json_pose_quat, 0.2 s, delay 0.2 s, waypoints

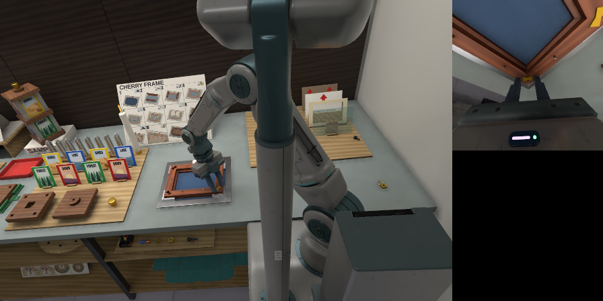R 326 323 44, -20 -22 -96, 73 -69 1, 29. Base. Camera -361 178 768, 77 10 -63, 3 -99 -13
{"arm": {"position": [0.326, 0.323, 0.044], "rotation": [0.063, 0.908, 0.392, -0.136], "gripper": 0.029}, "base": [0.000, 0.000, 0.000]}

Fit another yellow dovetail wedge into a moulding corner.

{"arm": {"position": [0.328, 0.318, 0.058], "rotation": [0.061, 0.905, 0.398, -0.138], "gripper": 0.038}}
